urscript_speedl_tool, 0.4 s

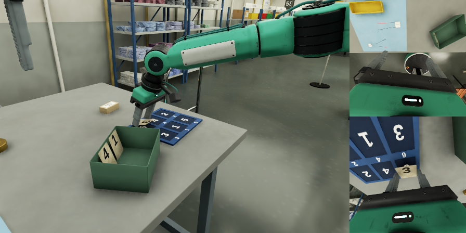R -97 315 643, -28 94 17, -51 0 -86, 50. L -224 56 231, 0 100 0, 75 0 66, 110. Camera 348, 1 43 90, 100 -3 0

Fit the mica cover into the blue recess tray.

speedl(in_tool([0.007, 0.002, 0.021, 0.00, 0.00, 0.00]), a=5) # right
rq_move(144) # right
speedl(in_tool([0.000, 0.000, 0.000, 0.00, 0.00, 0.00]), a=5) # left
rq_move(0) # left
